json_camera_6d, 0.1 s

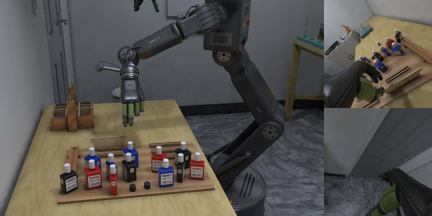R -78 -498 1853, 0 93 37, -93 -13 34, 96, tips 15 -12 123, 21 106 124, 4 106 125, -13 107 122, -28 104 102. L -115 44 1234, 0 95 32, -16 -31 94, 16, tips 15 -31 124, 24 -62 125, 6 -62 125, -10 -40 66, -22 -39 60. Base. Camera 611, 0 -93 -37
{"right": {"position": [-0.078, -0.498, 1.853], "rotation": [-0.364, 0.348, -0.864, -0.932, -0.133, 0.339], "gripper": 0.096, "thumb": [0.015, -0.012, 0.123], "index": [0.021, 0.106, 0.124], "middle": [0.004, 0.106, 0.125], "ring": [-0.013, 0.107, 0.122], "little": [-0.028, 0.104, 0.102]}, "left": {"position": [-0.115, 0.044, 1.234], "rotation": [-0.987, 0.048, -0.153, -0.160, -0.315, 0.936], "gripper": 0.016, "thumb": [0.015, -0.031, 0.124], "index": [0.024, -0.062, 0.125], "middle": [0.006, -0.062, 0.125], "ring": [-0.010, -0.040, 0.066], "little": [-0.022, -0.039, 0.060]}, "base": [0.000, 0.000, 0.000]}

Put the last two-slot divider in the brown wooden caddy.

{"right": {"position": [-0.078, -0.498, 1.853], "rotation": [-0.364, 0.348, -0.864, -0.932, -0.133, 0.339], "gripper": 0.096, "thumb": [0.015, -0.012, 0.123], "index": [0.021, 0.106, 0.124], "middle": [0.004, 0.106, 0.125], "ring": [-0.013, 0.107, 0.122], "little": [-0.028, 0.104, 0.102]}, "left": {"position": [-0.114, 0.056, 1.239], "rotation": [-0.987, 0.055, -0.150, -0.160, -0.306, 0.939], "gripper": 0.016, "thumb": [0.015, -0.031, 0.124], "index": [0.024, -0.062, 0.125], "middle": [0.006, -0.063, 0.125], "ring": [-0.010, -0.040, 0.066], "little": [-0.022, -0.039, 0.060]}, "base": [0.000, 0.000, 0.000]}
